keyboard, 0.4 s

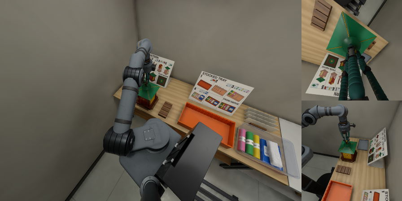R -37 611 593, 0 100 1, -72 1 -70, 28. Camera 886, 0 83 56, 100 0 0

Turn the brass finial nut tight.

> e28 x8
